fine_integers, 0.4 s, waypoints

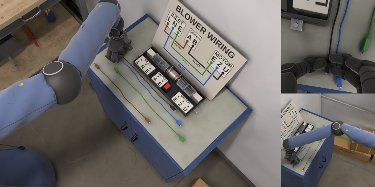R 983 -233 1, 0 -1 -100, -100 3 0, 5, tips 0 -15 158, 15 11 159, -15 14 159. Base. Camera 536 -736 1184, 28 23 -93, 64 -77 0
98340,-23323,148,21880,-22528,113,537,0,-1532,15789,1517,1150,15934,-1517,1360,15917,0,0,0

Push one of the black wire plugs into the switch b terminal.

98374,-23398,254,21876,-22541,151,0,0,-827,15493,1517,650,15739,-1517,755,15727,-1,-1,0
